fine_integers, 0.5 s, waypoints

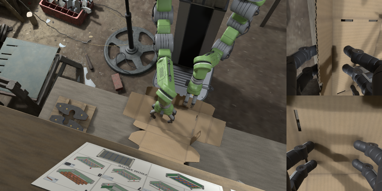R 602 -35 19, 10 1 -99, 0 100 1, 64, tips 19 -40 146, 18 40 146, -18 40 146, -18 -40 146. L 496 79 58, 40 -1 -92, 92 -3 40, 35, tips 18 23 147, 18 -28 147, -18 -28 147, -18 23 147. Base. Camera 1056 27 1400, -36 -13 -92, -31 95 -2
60212,-3466,1920,28,30390,153,6356,1860,-3961,14633,1842,3995,14628,-1842,3968,14637,-1842,-3971,14640,49552,7948,5812,20209,19661,4092,3488,1811,2259,14682,1842,-2828,14749,-1842,-2828,14747,-1842,2276,14687,0,0,0

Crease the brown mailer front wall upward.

59982,-3475,372,-6,30359,174,7140,1848,-4368,14821,1842,4392,14825,-1842,4004,14640,-1842,-4007,14643,55877,8169,7332,20373,19856,3554,1541,1813,2274,14685,1842,-1768,14558,-1842,-1760,14555,-1842,2246,14697,-8,-3,-1
